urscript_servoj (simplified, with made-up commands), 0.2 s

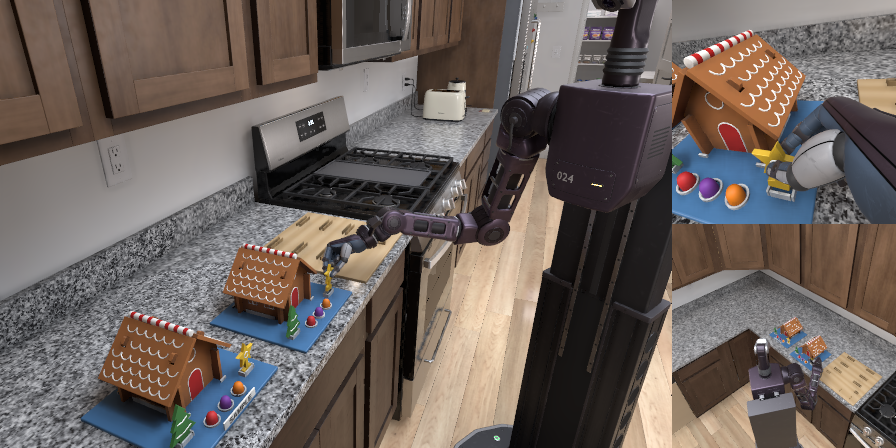R joints -8 12 32 103 28 -43 47, 450 -392 981, 68 34 -64, 47 -88 3, 0, tips 13 33 104, 13 48 105, 6 38 53, -9 36 47, -18 35 42. Torso joints 844. Base. Camera 995 409 1544, -53 -75 -41, -81 58 -1
servoj([-0.1459, 0.2085, 0.5598, 1.8062, 0.4895, -0.7550, 0.8185])
rq_move(255)
set_thumb([0.013, 0.033, 0.104])
set_index([0.013, 0.048, 0.105])
set_middle([0.006, 0.038, 0.053])
set_ring([-0.009, 0.036, 0.047])
set_little([-0.018, 0.035, 0.042])
set_torso([0.844])
set_base([0.000, 0.000, 0.0000])

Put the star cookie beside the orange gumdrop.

servoj([-0.1573, 0.2241, 0.5416, 1.7998, 0.4841, -0.7372, 0.8433])
rq_move(254)
set_thumb([0.015, 0.045, 0.100])
set_index([0.015, 0.036, 0.101])
set_base([0.000, 0.000, -0.0004])
